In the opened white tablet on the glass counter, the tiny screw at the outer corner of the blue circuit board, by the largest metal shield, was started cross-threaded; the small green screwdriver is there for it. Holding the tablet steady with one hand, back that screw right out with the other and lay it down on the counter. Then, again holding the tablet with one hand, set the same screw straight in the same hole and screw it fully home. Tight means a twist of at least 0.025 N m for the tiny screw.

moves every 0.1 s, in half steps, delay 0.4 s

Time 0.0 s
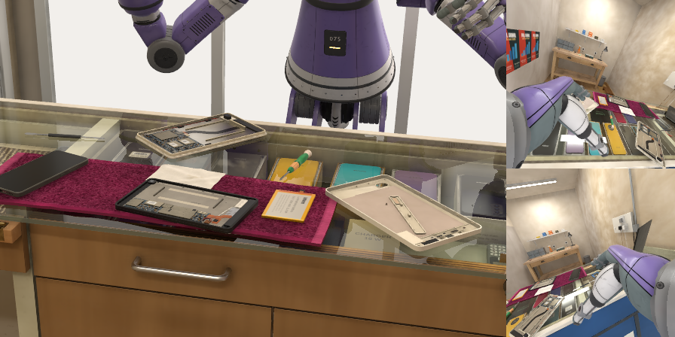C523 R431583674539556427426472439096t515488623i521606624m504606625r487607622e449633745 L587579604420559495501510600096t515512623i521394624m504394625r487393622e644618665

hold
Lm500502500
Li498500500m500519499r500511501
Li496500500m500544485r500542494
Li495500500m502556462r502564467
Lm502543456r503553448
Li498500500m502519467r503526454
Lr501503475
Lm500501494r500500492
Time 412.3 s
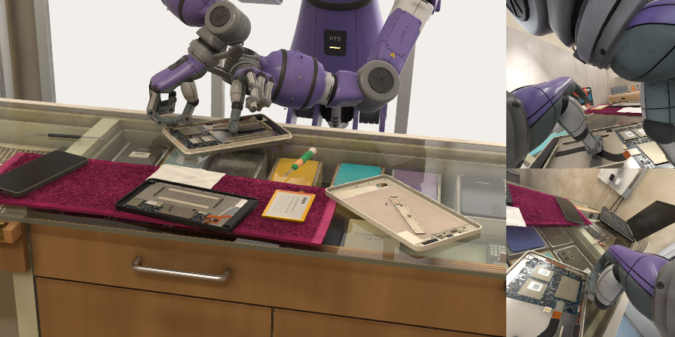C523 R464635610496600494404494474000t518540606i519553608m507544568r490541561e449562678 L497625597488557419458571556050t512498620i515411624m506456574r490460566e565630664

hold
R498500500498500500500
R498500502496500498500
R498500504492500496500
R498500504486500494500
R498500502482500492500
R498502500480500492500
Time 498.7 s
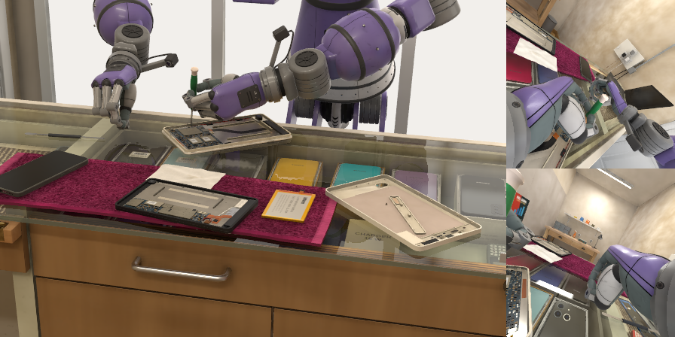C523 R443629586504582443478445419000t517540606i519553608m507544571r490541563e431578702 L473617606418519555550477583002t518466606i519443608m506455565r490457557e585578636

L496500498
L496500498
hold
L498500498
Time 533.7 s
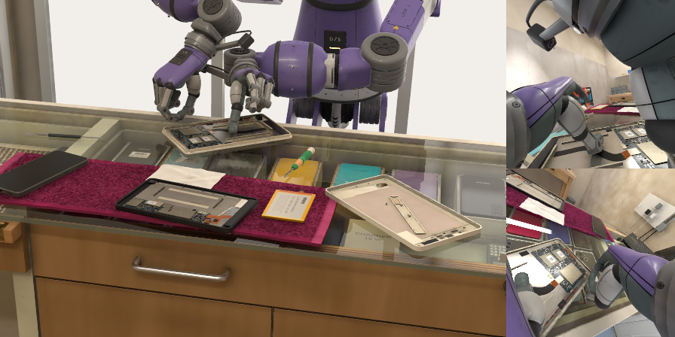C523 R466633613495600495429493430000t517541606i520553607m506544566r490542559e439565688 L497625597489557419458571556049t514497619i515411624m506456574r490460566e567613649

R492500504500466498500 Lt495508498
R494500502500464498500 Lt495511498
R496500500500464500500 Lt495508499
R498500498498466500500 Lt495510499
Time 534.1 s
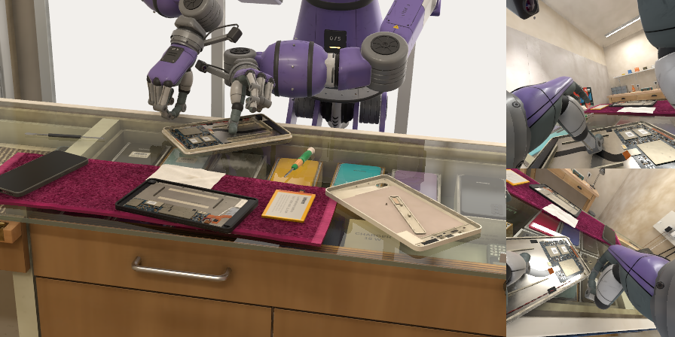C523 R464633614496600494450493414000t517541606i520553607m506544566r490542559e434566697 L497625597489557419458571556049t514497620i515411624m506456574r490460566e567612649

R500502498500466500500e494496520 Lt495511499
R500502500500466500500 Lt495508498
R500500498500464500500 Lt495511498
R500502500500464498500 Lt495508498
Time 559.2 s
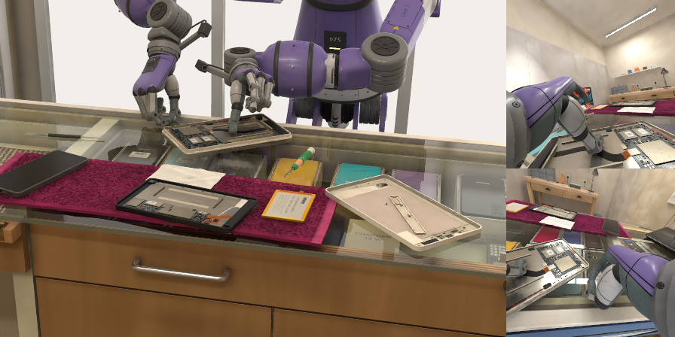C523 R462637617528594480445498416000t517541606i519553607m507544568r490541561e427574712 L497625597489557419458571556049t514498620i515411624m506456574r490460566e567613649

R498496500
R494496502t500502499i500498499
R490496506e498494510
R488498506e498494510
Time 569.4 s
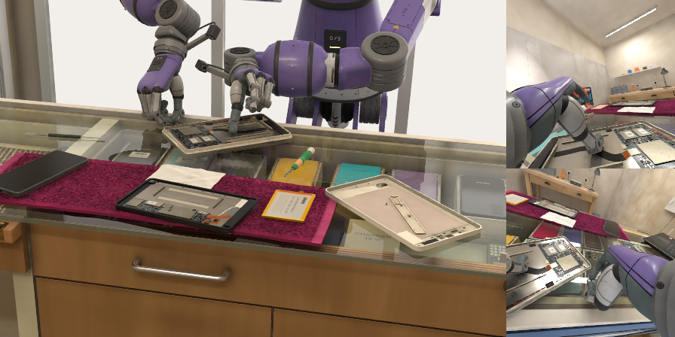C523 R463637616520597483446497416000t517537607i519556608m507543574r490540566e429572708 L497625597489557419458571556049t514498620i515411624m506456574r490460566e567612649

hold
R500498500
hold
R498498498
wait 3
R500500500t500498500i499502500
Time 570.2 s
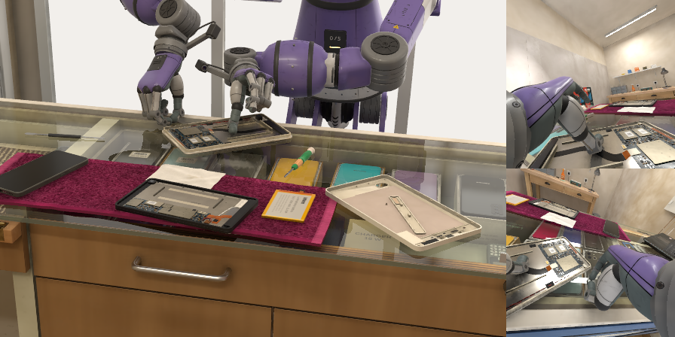C523 R463637617520597483446497416000t517538607i519556608m507543574r490540566e429572708 L497625597489557419458571556049t514498620i515411624m506456574r490460566e568612649

hold
hold
Ri500501500
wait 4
Rt501501499i500499499
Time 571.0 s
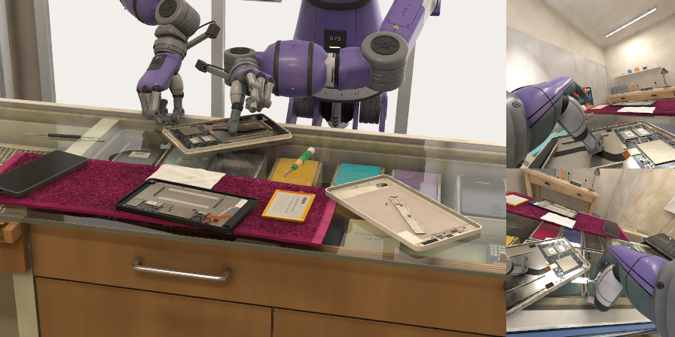C523 R463637616520597483446497416000t517536607i518558608m507544574r490540566e429572708 L497625597489557419458571556049t514498620i515411624m506456574r490460566e568612649

Rt501504498i501497498m500500498r500500498
Rt501501500i500499500m499500500r500500501
Rt500502499i500498500m500500499r500500499
Rt500502499i500498500m500500497r500500497
Rr500500497
Rt500499501i500500501m500500502r500500502
Rm500500502r500500503
hold
Rm500500502
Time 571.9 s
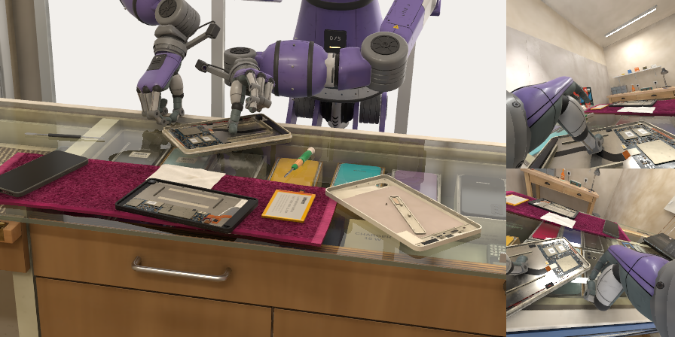C523 R463637616520597483446497416000t518538605i519556607m506543572r490540565e429572708 L497625597489557419458571556049t514498620i515411624m506456574r490460566e568612649

hold
hold
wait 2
R500502500
R500504500
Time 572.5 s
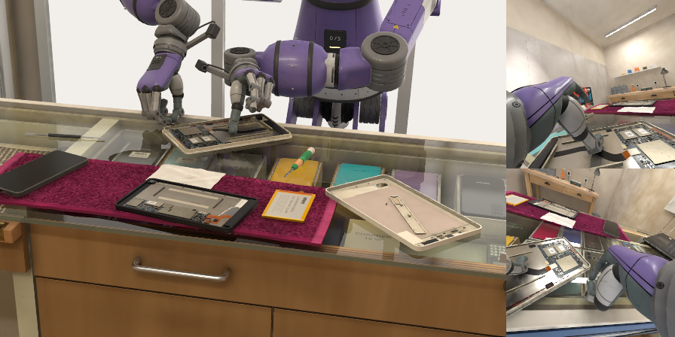C523 R463637616520597483446497416000t518538606i519556608m507543574r490540566e429572708 L497625597489557419458571556049t514498620i515411624m506456574r490460566e568612649

hold
R500504498
hold
hold
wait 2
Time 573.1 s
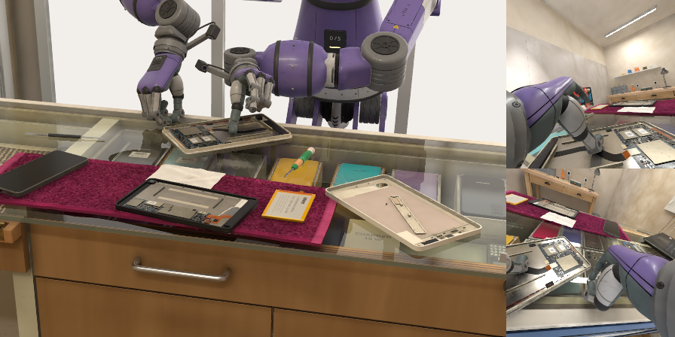C523 R463637617520597483446497416000t518538606i519556608m507543574r490540566e428572708 L497625597489557419458571556049t514498620i515411624m506456574r490460566e568612649

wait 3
Rt500504500i501495500
hold
Rt500504500
Rt500500499i500499499
Rt500502498i500497497m500500498r500500499
Rt500503498i500496497m500500497r500500497
hold
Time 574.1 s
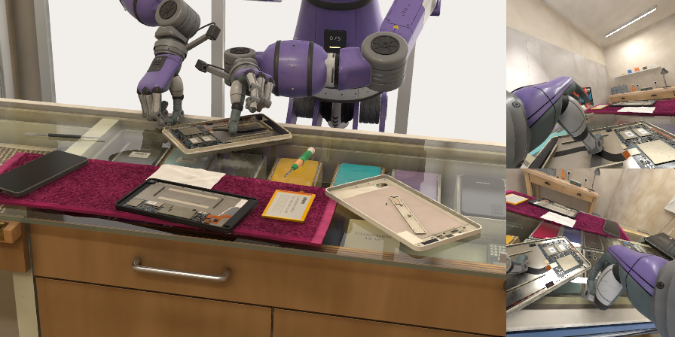C523 R463637616520597483446497416000t518540606i519553608m507543575r490540566e429572708 L497625597489557419458571556049t514498620i515411624m506456574r490460566e568612649

Rm500500497r500500497
Rm500500497r500500497
Rm500500497
Rm500500497r500500497
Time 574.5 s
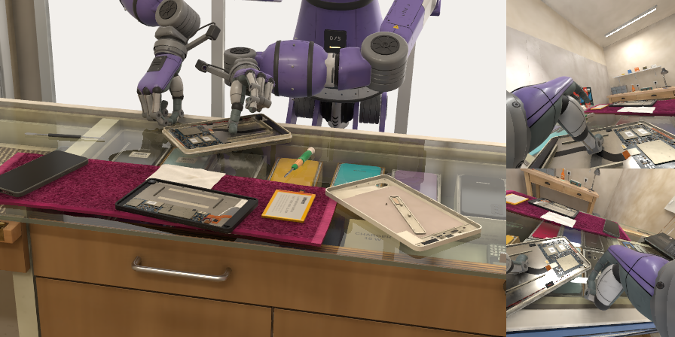C523 R463638616520597483446497416000t517539606i519553608m507543573r490540565e429572708 L497625597489557419458571556049t514498620i515411624m506456574r490460566e568612649

hold
Rm500500497r500501498
hold
hold
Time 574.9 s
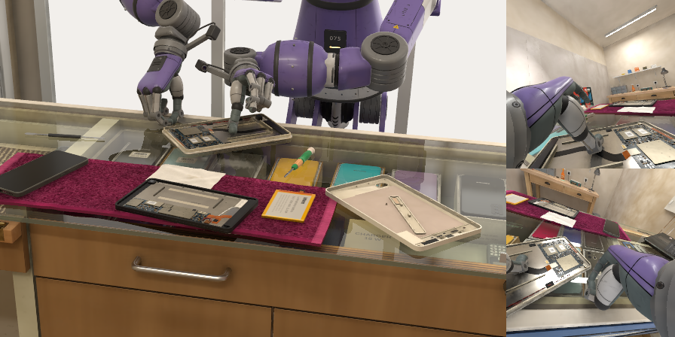C523 R463637616520597483446497416000t517539606i519553608m507543569r490540561e429572708 L497625597489557419458571556049t514498620i515411624m506456574r490460566e568612649

Rm500501498r500501499
R500498500
hold
R500498498
R500498498t500502499i500498499m500500501r500500501
R500496500m500500502
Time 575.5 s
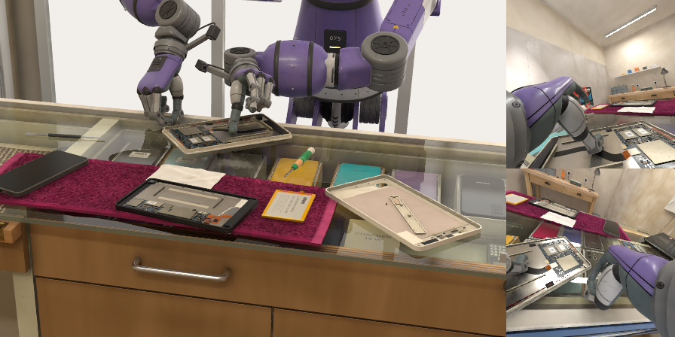C523 R463637616520597483446497416000t517539606i519553608m507544565r490542558e429572708 L497625597489557419458571556049t514498620i515411624m506456574r490460566e568612649

R498496500m500499503r500500502
R498496500
R500496498
R500496500
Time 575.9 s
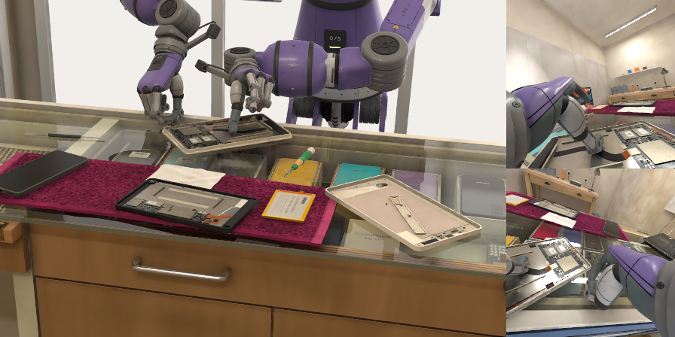C523 R463637616520597483446497416000t517539606i519553608m507545565r490542558e429572708 L497625597489557419458571556049t514498620i515411624m506456574r490460566e568612649

R496498500
R492500502
R488500502
R488500502
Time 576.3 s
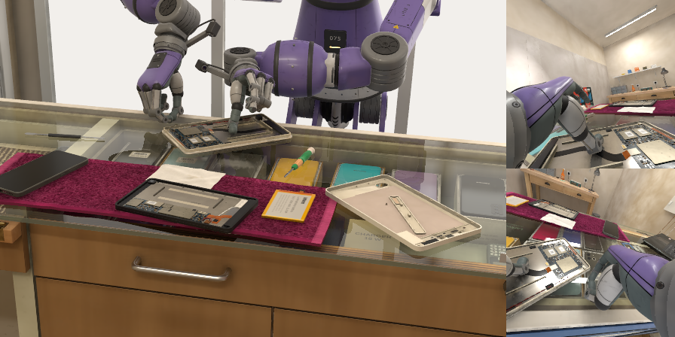C523 R463636616520597483446497416000t517539606i519553608m507543567r490542560e428572708 L497625597489557419458571556049t514498620i515411624m506456574r490460566e568612649

R492500502
hold
hold
hold
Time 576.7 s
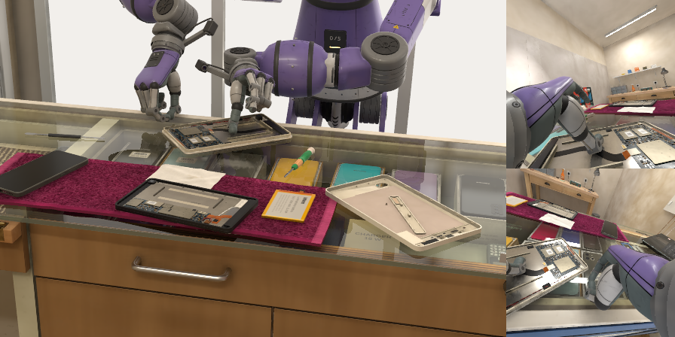C523 R461635617520597483446497416000t517539606i519553608m507543567r490542560e428572709 L497625597488557419458571556049t514498620i515411624m506456574r490460566e568612649

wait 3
R502498498
R504492498e500488498
R508482498
R510474498
R514468498502500504500 Lt495511498
R518466498502500506500
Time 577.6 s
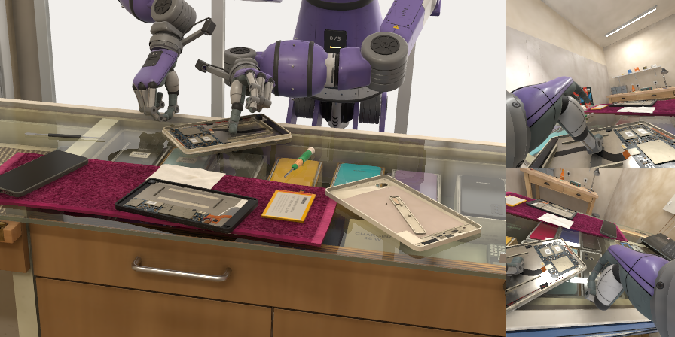C523 R461635617520597483446497416000t517539606i519553608m507543567r490542560e428572710 L497625597489557419458571556049t514498620i515411624m506456574r490460566e568612649

R520462498504500508500
R518460498506500510500 Lt496507498
R518458496508500514500 Lt496507499
R520464498510500518500
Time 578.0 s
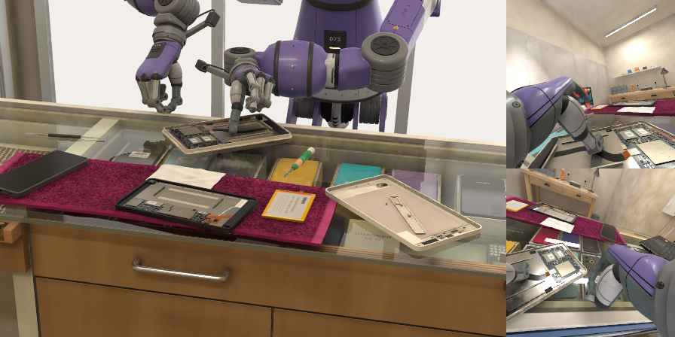C523 R463630617519597484445496416000t517539606i519553608m507543567r490542560e428569709 L497625597489557419458571556049t514498620i515411624m506456574r490460566e568613649

R518466496508500520500
R516472496508500518500e522468468 Lt495511499
R510480498508500514500e518474476 Lt495508499
R506488498506500510500e514478484
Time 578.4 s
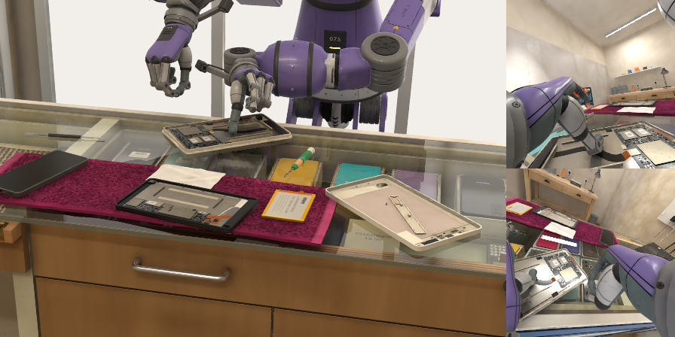C523 R467622617512598487446495416000t517539606i519553608m507543567r490542560e431565705 L497625597489557419458571556049t514498619i515411624m506456574r490460566e567613649

R502496498e508492490 Lt496508498
R500498498500500502500
Lt496511498
hold
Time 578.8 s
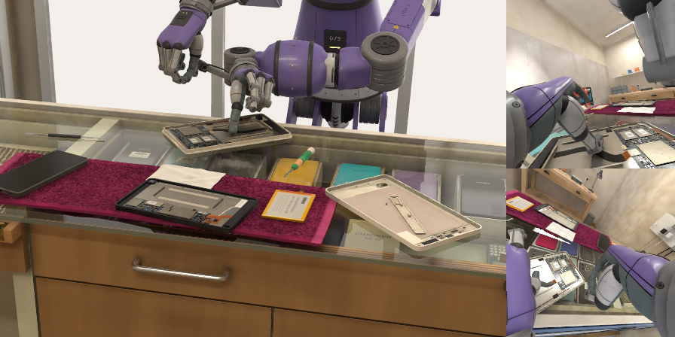C523 R470616617499600493446494416000t517539606i519553608m507543567r490542560e435559699 L497625597489557419458571556050t513498620i515411624m506456574r490460566e567612649

Lt496507499
hold
hold
R500500500500494500500
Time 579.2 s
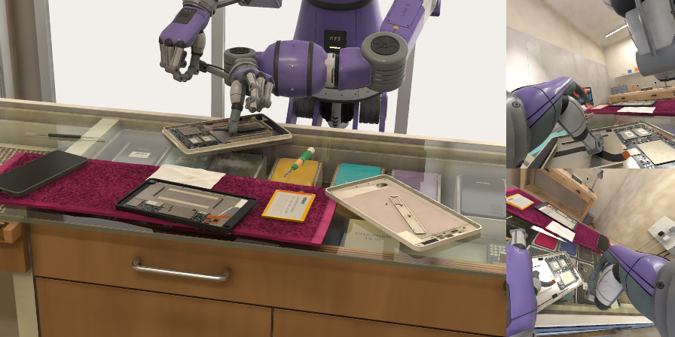C523 R470615617497600494447493416000t517539606i519553608m507543567r490542560e436558698 L497625597489557419458571556050t514498619i515411624m506456574r490460566e567612649

R498500500500488500500
R496500498500486500500 Lt495510498
R496500498500484500500 Lt496508499
R496500498500482500500 Lt496510499
R494502500500480500500 Lt496509499
R492502498500480500500 Lt496511498
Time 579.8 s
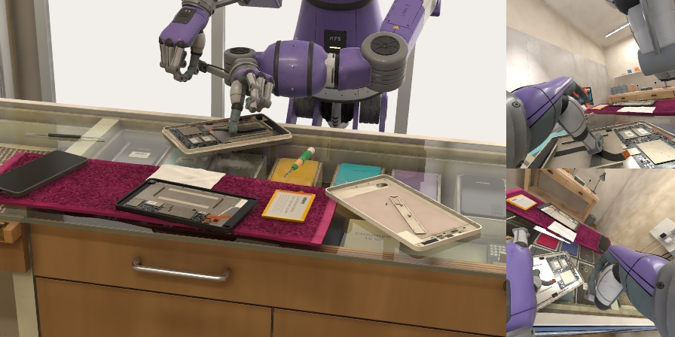C523 R470615617497600494450493414000t517539606i519553608m507543567r490542560e435558699 L497625597488557419458571556049t514497619i515411624m506456574r490460566e567612649

R492504498500478500500 Lt496509498
R492504498500476500500 Lt496510498
R490506500500476500500 Lt496507499
R490506500500476500500
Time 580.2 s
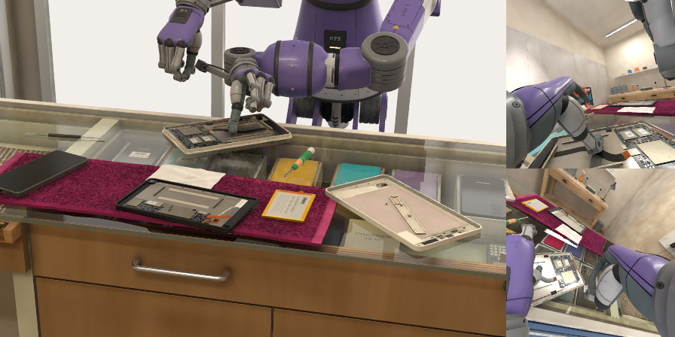C523 R469615617497600494462493408000t517539606i519553608m507543567r490542560e433560702 L497625597488557419458571556049t514498620i515411624m506456574r490460566e568612649

R490506498500474498500
R490508498500474498500 Lt495510499
R488508498500472500500e494504516
R488510498500472500500 Lt495508499
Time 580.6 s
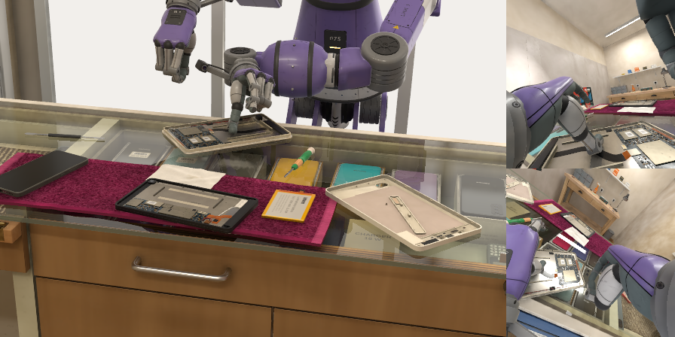C523 R467616616498600493478493403000t517539606i519553608m507543567r490542560e431562706 L497625597489557419458571556050t514498619i515411624m506456574r490460566e568612649

R490510498500472500500 Lt496510498
R490512500500472500500 Lt496507498
R492510500498470502500 Lt496509498
R492512500498470504500 Lt496510499
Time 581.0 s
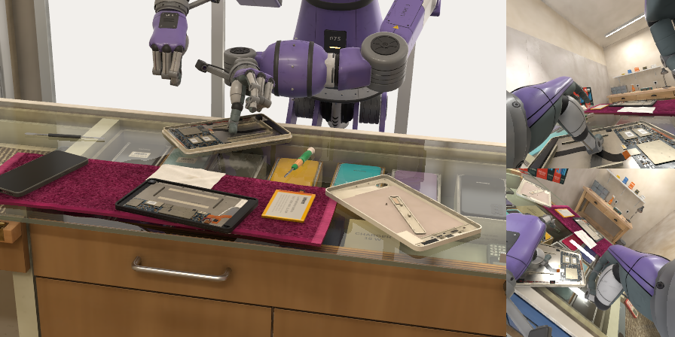C523 R465618616500600493496493400000t517539606i519553608m507543567r490542560e429564710 L497625597488557419458571556050t513498620i515411624m506456574r490460566e568612649

R492512498498470508500 Lt495509499
R494512498498470510500 Lt495508499
R496514498496468512500
R496514500494468514500 Lt496509498
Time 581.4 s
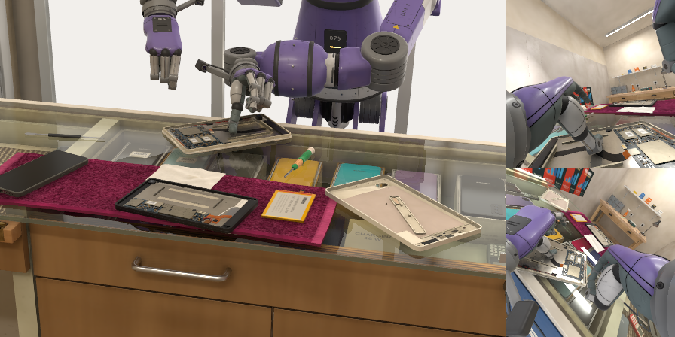C523 R463619616501600493517493402000t517539606i519553608m507543567r490542560e428566712 L497625597488557419458571556049t514498619i515411624m506456574r490460566e568612649

R496514500494468516500 Lt496508498
R498512500492470516500e502500500 Lt496509498
R500512500490470516500 Lt496508499
R502514502488468516500
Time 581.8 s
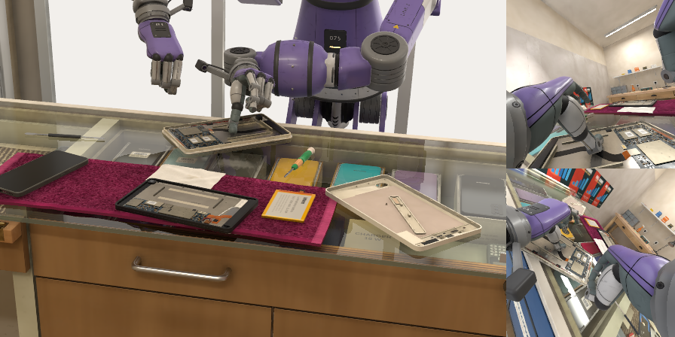C523 R462622616496599491539493408000t517539606i519553608m507543567r490542560e428568711 L497625597488557419458571556049t514498620i515411624m506456574r490460566e567612649

R502514502486468516500
R500514500484470518500
R500514500482470516500 Lt496511498
R500514502482468516500 Lt496507499
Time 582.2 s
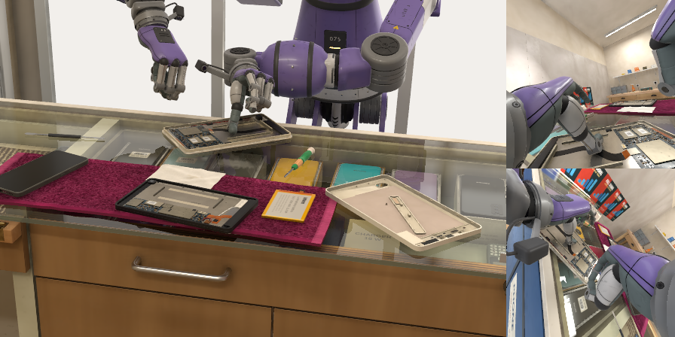C523 R461625616487598483560494420000t517539606i519553608m507543567r490542560e428568712 L497625597488557419458571556049t514497619i515411624m506456574r490460566e568613649

R500514502482468516500
R500512502482470514500 Lt496507499
R500512502480472512500 Lt496511499
R500512500478472512500
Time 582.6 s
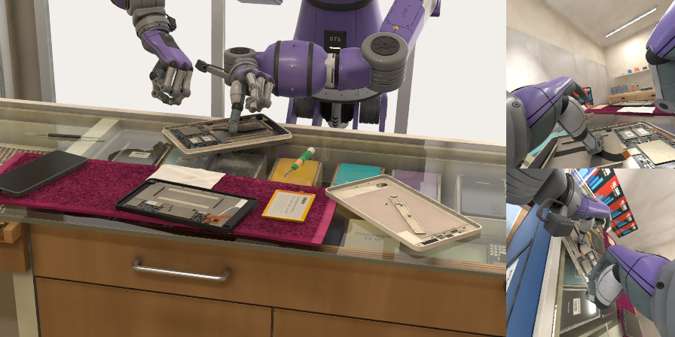C523 R461627616481593468577494436000t517539606i519553608m507543567r490542560e427571713 L497625597488557419458571556049t514498619i515411624m506456574r490460566e567613649

R500512500480472510500 Lt496508499
R500512502482472508500
R498510502482474508500 Lt496509498
R498510500482474506500
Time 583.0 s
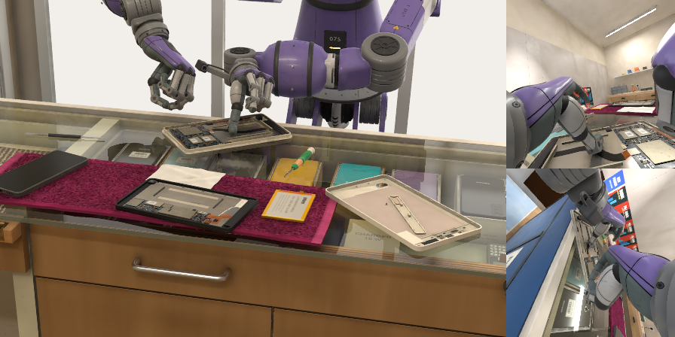C523 R461629616480585451589495456000t517539606i519553608m507543567r490542560e426574716 L497625597488557419458571556049t514497619i515411624m506456574r490460566e568613649

R498510500482474506500 Lt496508498
R498508500484476504500
R498506500486478504500 Lt495508499
R500506500488480502500r500499501
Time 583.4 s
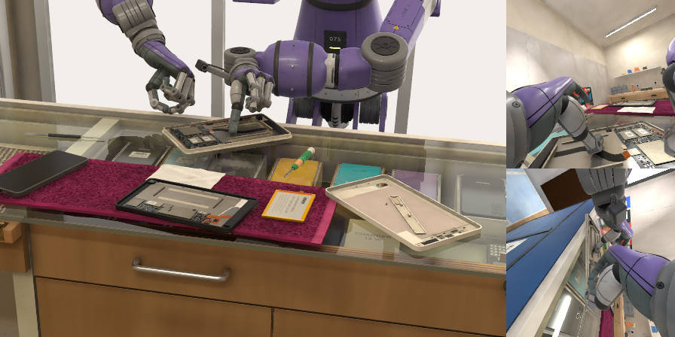C523 R462631615486576437597497474000t517539606i519553608m507543567r490542560e426578719 L497625597488557419458571556049t514498620i515411624m506456574r490460566e568613649

R500506500490482502500
R500504500494484502500
R500502500496486500500e502500490 Lt496508498
R500502498498490500500
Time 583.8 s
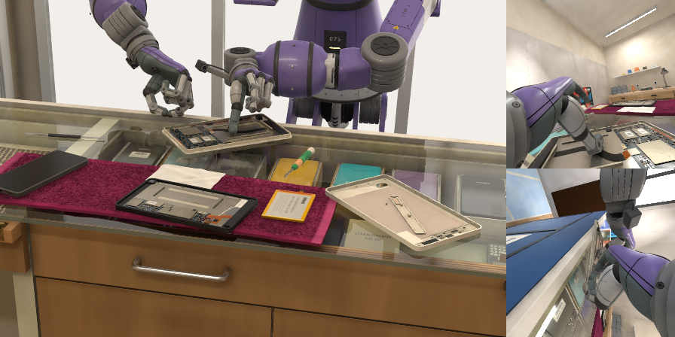C523 R462632615495568427600498492000t517539606i519553608m507543567r490542560e425582720 L497625597489557419458571556049t514498619i515411624m506456574r490460566e568613649

Lt496509498
Lt496510499
R498500500 Lt496509499
hold
